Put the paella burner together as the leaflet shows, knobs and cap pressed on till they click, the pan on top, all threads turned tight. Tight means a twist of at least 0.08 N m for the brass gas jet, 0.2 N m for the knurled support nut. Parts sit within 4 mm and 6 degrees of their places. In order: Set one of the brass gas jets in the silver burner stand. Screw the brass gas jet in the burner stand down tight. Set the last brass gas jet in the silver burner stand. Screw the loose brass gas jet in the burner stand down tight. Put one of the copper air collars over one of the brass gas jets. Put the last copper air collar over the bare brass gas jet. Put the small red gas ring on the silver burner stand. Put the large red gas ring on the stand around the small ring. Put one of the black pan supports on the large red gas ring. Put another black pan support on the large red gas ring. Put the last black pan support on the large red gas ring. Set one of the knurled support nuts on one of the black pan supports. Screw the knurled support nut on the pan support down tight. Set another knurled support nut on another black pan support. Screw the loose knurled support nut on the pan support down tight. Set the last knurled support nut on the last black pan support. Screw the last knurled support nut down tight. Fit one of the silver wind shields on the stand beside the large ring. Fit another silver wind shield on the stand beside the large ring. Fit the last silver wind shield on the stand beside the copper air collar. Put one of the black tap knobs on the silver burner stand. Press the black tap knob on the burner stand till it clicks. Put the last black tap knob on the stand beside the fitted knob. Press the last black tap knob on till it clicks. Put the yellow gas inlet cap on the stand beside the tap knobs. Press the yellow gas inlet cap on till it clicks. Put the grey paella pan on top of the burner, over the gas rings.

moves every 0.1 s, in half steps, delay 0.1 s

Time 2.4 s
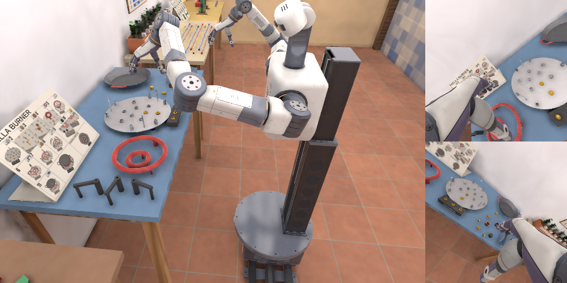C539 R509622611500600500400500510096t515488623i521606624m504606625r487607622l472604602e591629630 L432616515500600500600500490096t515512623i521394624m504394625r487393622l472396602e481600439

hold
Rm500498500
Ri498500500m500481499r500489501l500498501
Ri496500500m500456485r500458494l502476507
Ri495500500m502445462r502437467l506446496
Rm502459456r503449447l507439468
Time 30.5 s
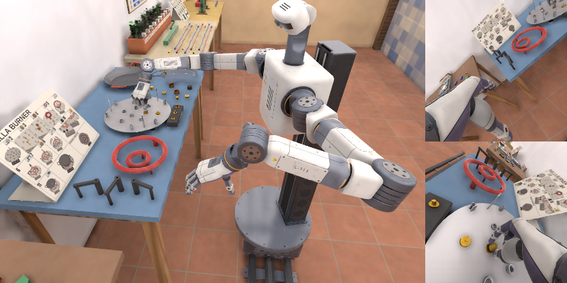C539 R408689559500600500465500406000t505538624i525555625m506545569r490541562l478540556e492640600 L498647383500600500598500481096t515512623i521394624m504394625r487393622l472396602e600617360

Rt510507499
Rt510507498i497494497
Rt511508497
Ri496493497
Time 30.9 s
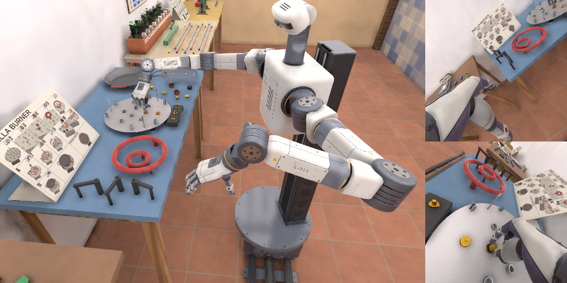C539 R408689559500600500465500406000t507536624i523557625m506545569r490541562l478540556e492640600 L498647383500600500598500481096t515512623i521394624m504394625r487393622l472396602e600617360

Rt510510496i496492496
Rt509511496i496491496
Rt508512496
hold
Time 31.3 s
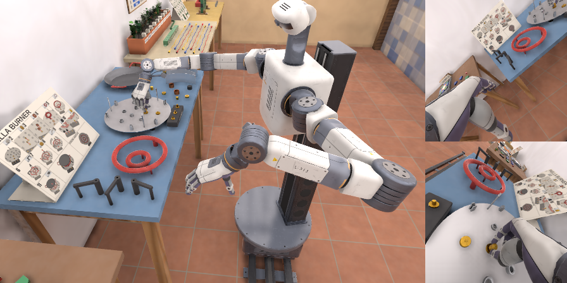C539 R408689559500600500465500406003t514534624i516559625m506545569r490541562l478540556e492640600 L498647383500600500598500481096t515512623i521394624m504394625r487393622l472396602e600617360

Rt503499499i499502500
Rt502496499i499505500
Rt501496500
R500500500t495498500i504502500
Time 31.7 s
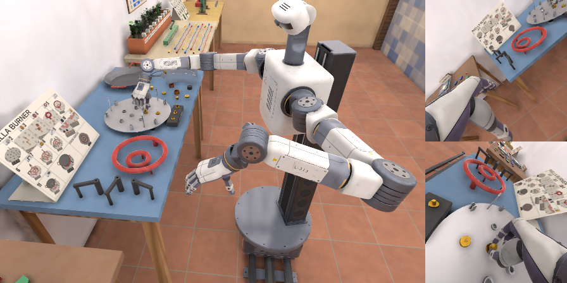C539 R408689559500600500465500406007t516532624i515563625m506545569r490541562l478540556e492640600 L498647383500600500598500481096t515512623i521394624m504394625r487393622l472396602e600617360

Rt489501500i509499500
Rt487505500i512496500
Rt491507500i509494500
Rt498508500i502493499
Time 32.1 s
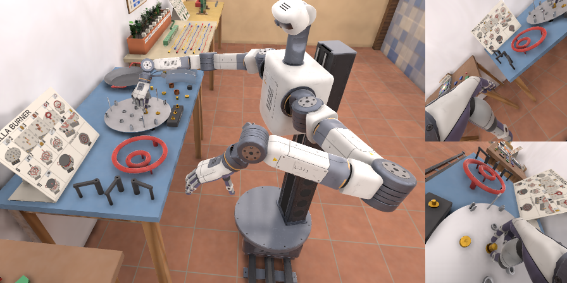C539 R408689559500600500465500406004t503534624i527560625m506545569r490541562l478540556e492640600 L498647383500600500598500481096t515512623i521394624m504394625r487393622l472396602e600617360

Rt506510499i497490498
Rt509511498i494489497
Rt510507499i496493498
hold
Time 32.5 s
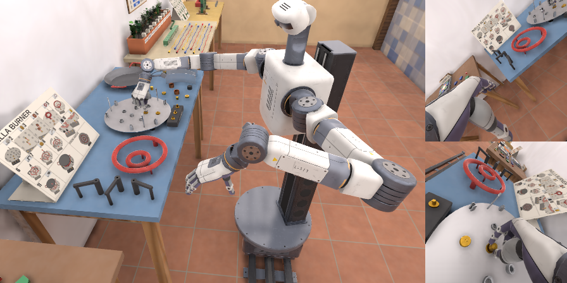C539 R408689559500600500465500406000t505538624i524555625m506545569r490541562l478540556e492640600 L498647383500600500598500481096t515512623i521394624m504394625r487393622l472396602e600617360

Rt510507498i497494497
Rt510508498i496494497
Rt511509497i496493497
Ri496492497
